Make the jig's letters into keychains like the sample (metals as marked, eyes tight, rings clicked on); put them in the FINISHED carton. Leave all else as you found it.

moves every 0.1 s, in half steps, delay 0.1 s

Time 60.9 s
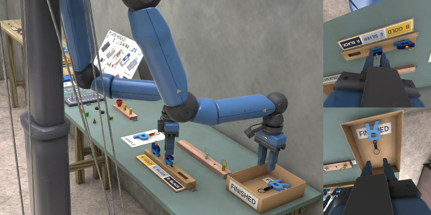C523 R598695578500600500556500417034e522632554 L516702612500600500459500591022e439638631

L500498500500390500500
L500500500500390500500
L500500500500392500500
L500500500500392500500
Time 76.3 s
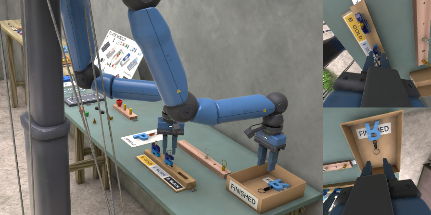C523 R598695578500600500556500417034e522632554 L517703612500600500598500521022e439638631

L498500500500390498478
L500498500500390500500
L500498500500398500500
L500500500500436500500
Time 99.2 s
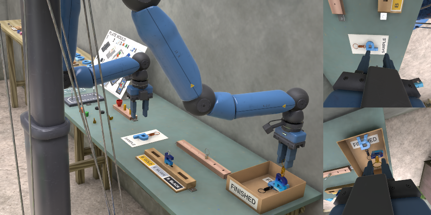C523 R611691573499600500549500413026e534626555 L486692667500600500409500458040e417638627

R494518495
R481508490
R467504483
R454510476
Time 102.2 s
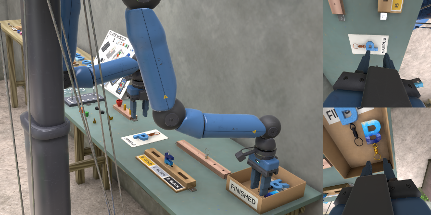C523 R590702561500600500549500413034e511636548 L486692667500600500409500458040e417638627

R486458525
R478478540500498500500
R469492557500498500506
R459502575500498502500
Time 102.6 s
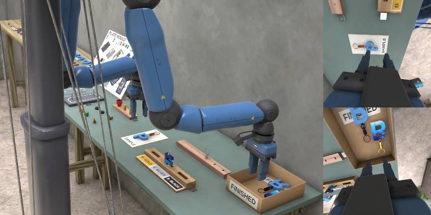C523 R585696570500600500550500413034e508637549 L486692667500600500409500458040e417638627

R452506588500496502500
R449508592500496500500
R449510594
R449510594502498500500
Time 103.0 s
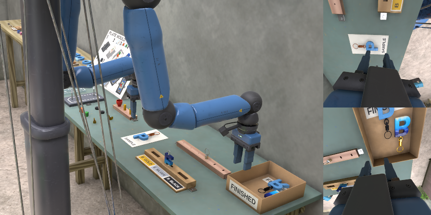C523 R576697587500600499552499414040e504637552 L486692667500600500409500458040e417638627

R449510594502496500500
R449508594
R449508592502498500500
R454508586502496500500
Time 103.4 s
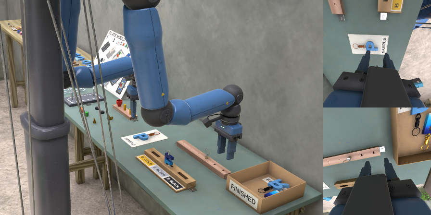C523 R563700611500600500553499415040e504637557 L486692667500600500409500458040e417638627

R459506577
R466506561500498502500
R474504548
R483502533
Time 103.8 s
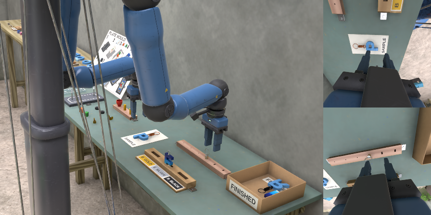C523 R555701625500600499555499416040e505635563 L486692667500600500409500458040e417638627

R490500519
R495500508
R498500502
hold
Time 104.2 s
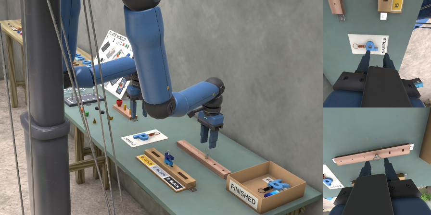C523 R554701627500600500555500416040e505635565 L486692667500600500409500458040e417638627

hold
hold
R500510500
R500520500
R500530500
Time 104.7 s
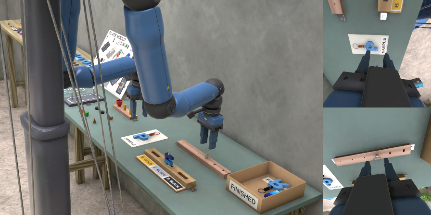C523 R554703628500600500555500416040e506635565 L486692667500600500409500458040e417638627

R500536500
R498528500
R500516500
R500508500
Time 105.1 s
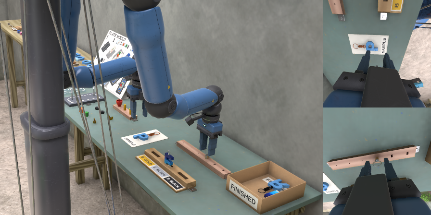C523 R554710628500600500555500416040e506635566 L486692667500600500409500458040e417638627

hold
hold
R500498500500498500460
hold
hold
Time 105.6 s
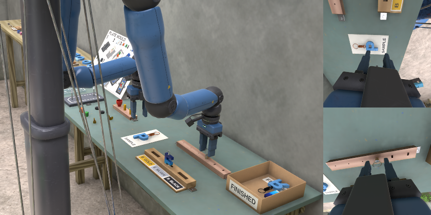C523 R554710627500600500556500417040e506635566 L486692667500600500409500458040e417638627

hold
hold
hold
hold
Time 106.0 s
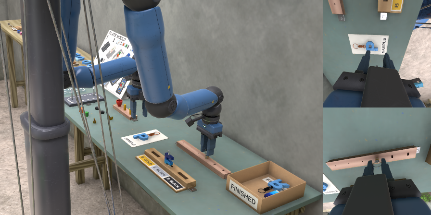C523 R554710628500600500556500417025e506635566 L486692667500600500409500458040e417638627

hold
R500490500
R500478500
R498460500
R498444500
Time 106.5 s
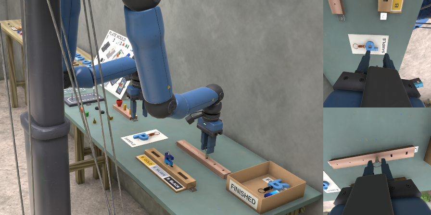C523 R554705628500600500556500417025e505635565 L486692667500600500409500458040e417638627

R492438497
R485440493
R473452488
R461464482500502500500
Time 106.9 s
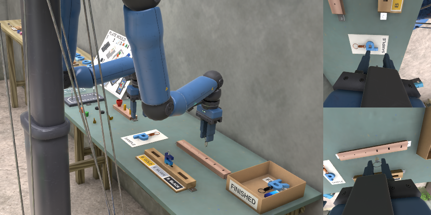C523 R549691626500600500556500417025e503636562 L486692667500600500409500458040e417638627

R446478475
R432488470
R421496467
R415500464
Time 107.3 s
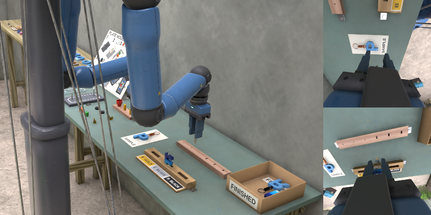C523 R534689619500600500555500417025e494638552 L486692667500600500409500458040e417638627

R423500465
R434500470
R446502477
R457502484
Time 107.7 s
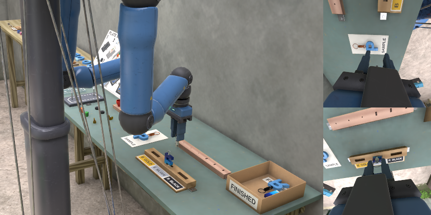C523 R521689613500600500555500417025e488639541 L486692667500600500409500458040e417638627

R473500490
R485500493
R492500497
hold
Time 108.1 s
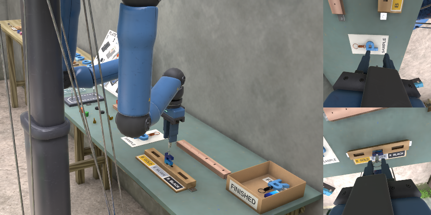C523 R517689611500600500555500416025e487638538 L486692667500600500409500458040e417638627

hold
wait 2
R500506498
R500514498
R500518498
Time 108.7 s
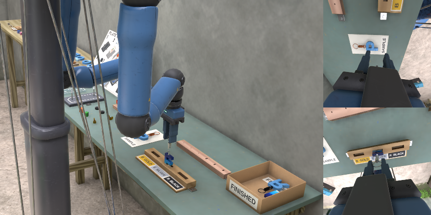C523 R517691611500600500555500417025e487638538 L486692667500600500409500458040e417638627

R500516500
R500514500
R500514500
R500514500
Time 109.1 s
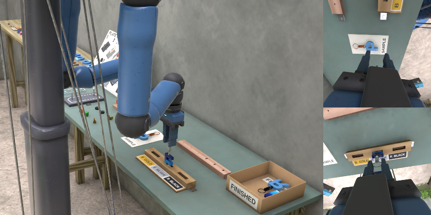C523 R517693611500600500555500417025e487638537 L486692667500600500409500458040e417638627

R500516500
hold
hold
R500506500
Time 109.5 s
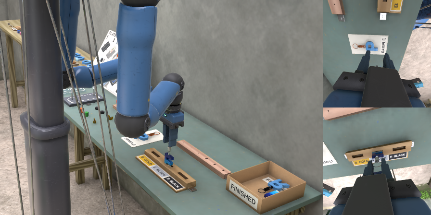C523 R517693611500600500555500417025e487638537 L486692667500600500409500458040e417638627

R500496500
R500488500
R500482500
hold
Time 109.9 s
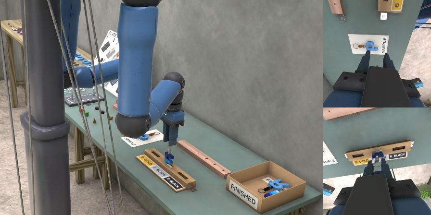C523 R517692611500600500555500417025e487638538 L486692667500600500409500458040e417638627

hold
hold
hold
R500488500
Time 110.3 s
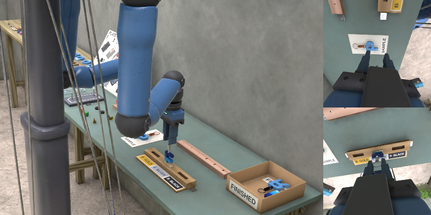C523 R517691611500600500555500417025e487638538 L486692667500600500409500458040e417638627

R500476500
R504468498
R512466497
R529470493
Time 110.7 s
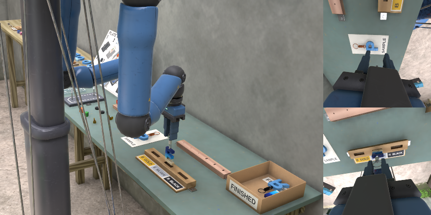C523 R518685611500600500555500417025e487638538 L486692667500600500409500458040e417638627

R547478488
R572480484
R590480480
R600482477500498498500
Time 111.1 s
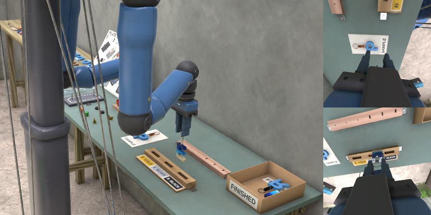C523 R533680608499600500555501417025e489639543 L486692667500600500409500458040e417638627

R603488475
R605494475498496500500
R607498476498496500500
R607498476500496498500
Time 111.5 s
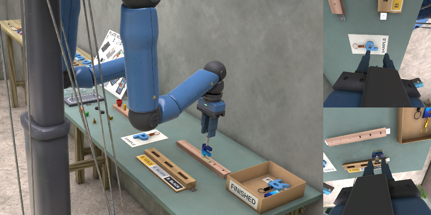C523 R556678602499600500557501418025e498638551 L486692667500600500409500458040e417638627

R607500476500496498500
R607500476498496498500
R607498476498496498500
R597500477500496498500
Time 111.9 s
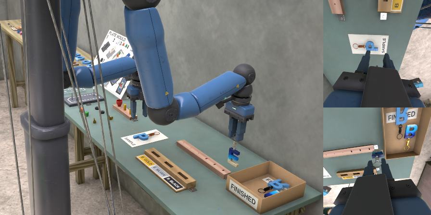C523 R579678597499600500560500420025e512635557 L486692667500600500409500458040e417638627

R586500480500496498500
R570498484
R555498489500498500500
R535498493500498500500
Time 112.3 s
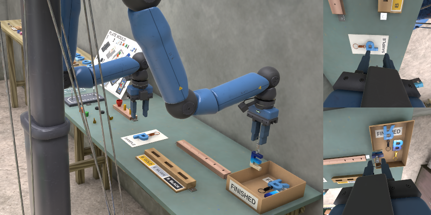C523 R597678593499600500562501421025e524631560 L486692667500600500409500458040e417638627

R520498496
R510498497
hold
hold
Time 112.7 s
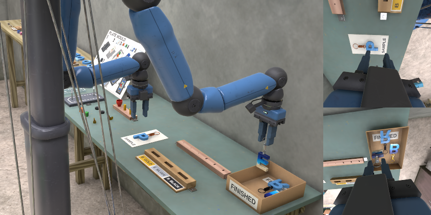C523 R598678592500600500562500421025e526630560 L486692667500600500409500458040e417638627

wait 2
R498510500500500500509
R498524500
R500540500
R500554500
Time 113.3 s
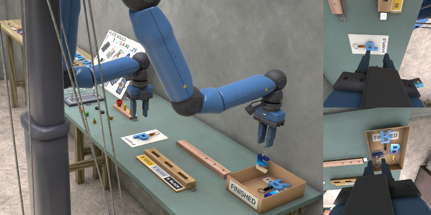C523 R598682592500600500562500421025e526630560 L486692667500600500409500458040e417638627

R500554500
R500546500
R498532498
R492518495
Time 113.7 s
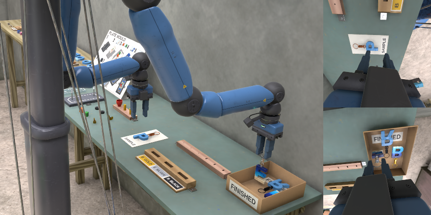C523 R598693592499600500562500421026e525630560 L486692667500600500409500458040e417638627

R483508488
R472504477
R459510468
R453518464500500500509
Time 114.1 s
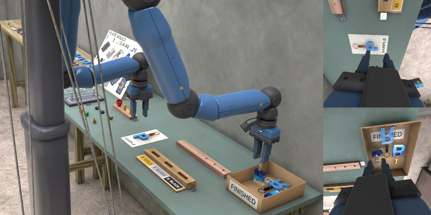C523 R594695589500600500562500421026e519633557 L486692667500600500409500458040e417638627

R455526464
R459532466
R462542472
R470550477
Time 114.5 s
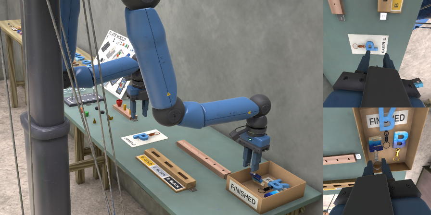C523 R583702581500600500562500421026e509636552 L486692667500600500409500458040e417638627

R478554482
R485556489
R491552493
R494546495
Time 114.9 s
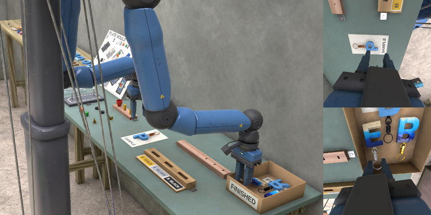C523 R580715578500600500562500421027e507637551 L486692667500600500409500458040e417638627

R498532498
R500518500500500500510
R500506500500500500507
hold
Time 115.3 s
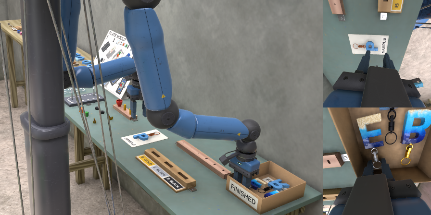C523 R579720577500600500562500421026e508637551 L486692667500600500409500458040e417638627

hold
hold
R500500500
hold
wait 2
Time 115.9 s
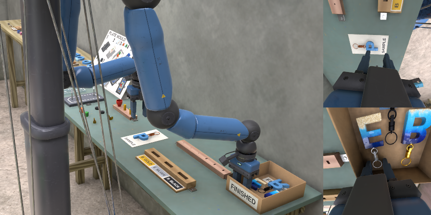C523 R579720577500600500562500421033e508637551 L486692667500600500409500458040e417638627

hold
R500490500
R500476500
R500458500
R500440500
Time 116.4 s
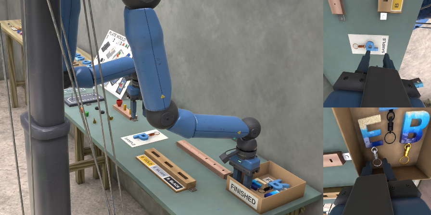C523 R580715578500600500562500421033e506637551 L486692667500600500409500458040e417638627

R498430500
R498430500
R500438500
R500452500
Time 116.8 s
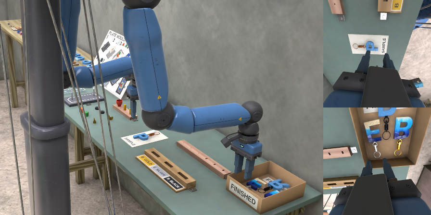C523 R579698578500600500562500421033e504637550 L486692667500600500409500458040e417638627

R500468500
R500482500
R500490500
hold
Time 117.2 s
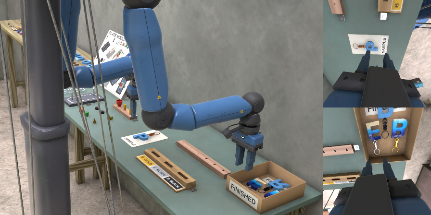C523 R579695578500600500562500421033e504637550 L486692667500600500409500458040e417638627

hold
hold
hold
hold
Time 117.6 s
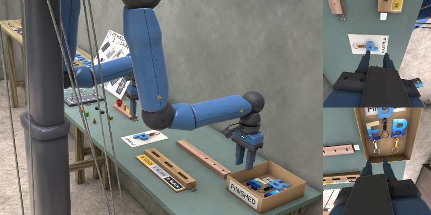C523 R579695578500600500562500421033e504637550 L486692667500600500409500458040e417638627

hold
hold
hold
hold
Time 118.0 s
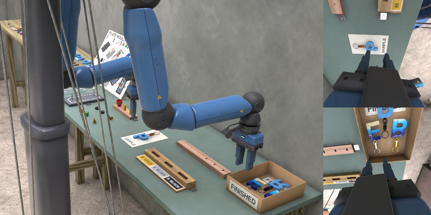C523 R579695578500600500562500421033e504637550 L486692667500600500409500458040e417638627

done
